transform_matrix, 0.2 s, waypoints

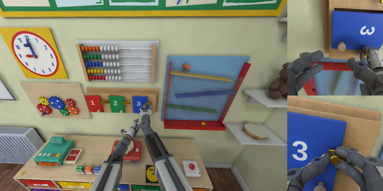R 813 12 1139, 100 0 0, 0 -98 21, 4, tips 0 -14 144, 12 9 146, -12 5 145. L 707 80 1033, 94 -35 0, 0 0 100, 40, tips 0 29 146, 12 -28 146, -12 -28 146. Camera 52 4 1685, 86 4 -51, 4 -100 0
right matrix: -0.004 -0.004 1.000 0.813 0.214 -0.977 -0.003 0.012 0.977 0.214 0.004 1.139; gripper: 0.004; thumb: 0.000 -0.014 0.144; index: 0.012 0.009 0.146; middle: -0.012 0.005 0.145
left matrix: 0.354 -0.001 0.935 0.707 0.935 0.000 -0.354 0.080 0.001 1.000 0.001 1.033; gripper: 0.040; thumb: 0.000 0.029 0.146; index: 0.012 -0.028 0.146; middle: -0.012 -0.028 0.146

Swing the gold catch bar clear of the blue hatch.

right matrix: -0.010 -0.005 1.000 0.812 0.188 -0.982 -0.004 0.012 0.982 0.188 0.011 1.139; gripper: 0.000; thumb: 0.000 0.004 0.135; index: 0.012 -0.008 0.138; middle: -0.012 -0.007 0.139
left matrix: 0.354 -0.001 0.935 0.711 0.935 0.000 -0.354 0.078 0.001 1.000 0.001 1.034; thumb: 0.000 0.030 0.145; index: 0.012 -0.027 0.147; middle: -0.012 -0.027 0.147
